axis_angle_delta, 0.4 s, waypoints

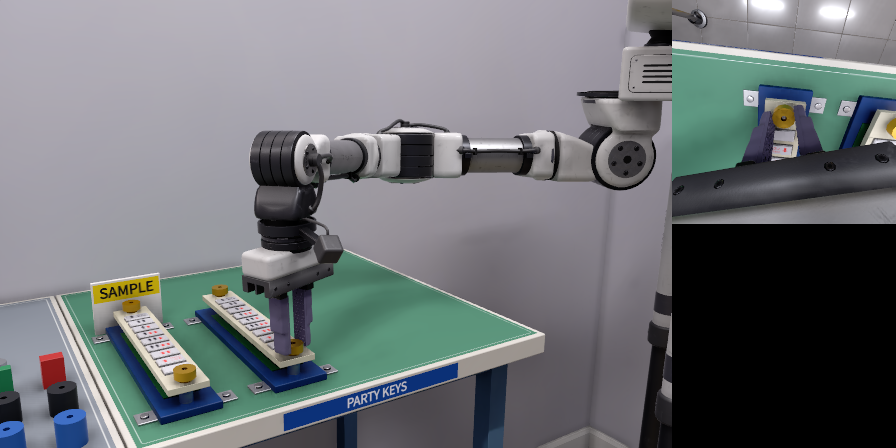R 583 532 874, -2 -1 -100, 28 96 -1, 24. Base. Camera 239 1177 1186, 39 -89 -22, -92 -40 -1

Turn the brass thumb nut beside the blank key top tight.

position: 0.0 0.0 0.0; rotation: -0.02 0.00 -1.00 16.5; gripper: 0.0
base: 0.0 0.0 0.0
